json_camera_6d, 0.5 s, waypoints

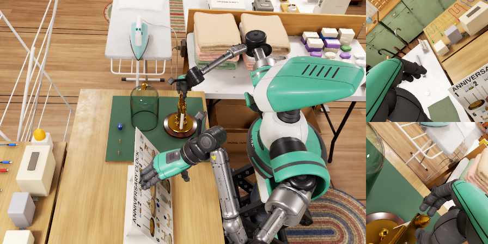R -3 -132 1687, -6 68 73, -28 -71 64, 27, tips 15 26 124, 24 68 125, 6 68 125, -10 40 66, -21 39 60. L -48 158 1001, -8 67 74, 100 2 8, 96, tips 15 12 123, 21 -106 124, 4 -106 125, -13 -107 122, -28 -104 102. Base. Camera 1336, 7 -68 -73
{"right": {"position": [-0.003, -0.132, 1.687], "rotation": [-0.957, 0.167, -0.239, -0.285, -0.714, 0.639], "gripper": 0.027, "thumb": [0.015, 0.026, 0.124], "index": [0.024, 0.068, 0.125], "middle": [0.006, 0.068, 0.125], "ring": [-0.010, 0.040, 0.066], "little": [-0.021, 0.039, 0.060]}, "left": {"position": [-0.048, 0.158, 1.001], "rotation": [-0.042, -0.739, 0.673, 0.996, 0.020, 0.084], "gripper": 0.096, "thumb": [0.015, 0.012, 0.123], "index": [0.021, -0.106, 0.124], "middle": [0.004, -0.106, 0.125], "ring": [-0.013, -0.107, 0.122], "little": [-0.028, -0.104, 0.102]}, "base": [0.000, 0.000, 0.000]}

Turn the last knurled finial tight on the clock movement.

{"right": {"position": [-0.003, -0.131, 1.687], "rotation": [-0.229, 0.709, -0.667, -0.971, -0.212, 0.108], "gripper": 0.027, "thumb": [0.015, 0.026, 0.125], "index": [0.024, 0.069, 0.126], "middle": [0.006, 0.069, 0.125], "ring": [-0.010, 0.040, 0.066], "little": [-0.021, 0.039, 0.059]}, "left": {"position": [-0.048, 0.157, 1.001], "rotation": [-0.042, -0.738, 0.673, 0.996, 0.020, 0.084], "gripper": 0.096, "thumb": [0.015, 0.012, 0.123], "index": [0.021, -0.106, 0.124], "middle": [0.004, -0.106, 0.125], "ring": [-0.013, -0.107, 0.122], "little": [-0.028, -0.104, 0.102]}, "base": [0.000, 0.000, 0.000]}
